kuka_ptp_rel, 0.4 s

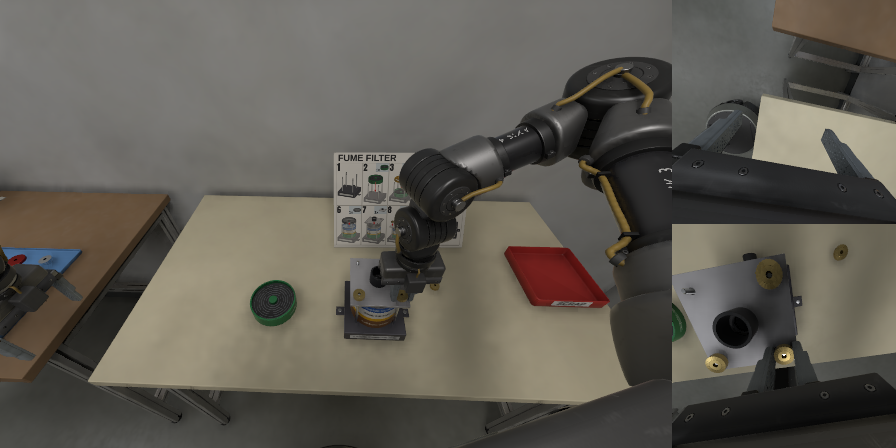R joints 106 34 -115 133 -69 -1 -162, 395 -230 1014, 0 0 -100, -21 -98 0, 25. L joints 109 57 -123 96 -72 8 21, 501 469 1012, 0 0 -100, 96 -28 0, 110. Torso joints 821. Base. Camera 130 -20 1520, 70 -17 -69, -24 -97 0

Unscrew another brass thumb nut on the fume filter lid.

R: PTP_REL {A1 -0.01, A2 0.11, A3 0.03, A4 0.02, A5 -0.06, A6 0.02, A7 -0.23}
R: GRIP(34.6)
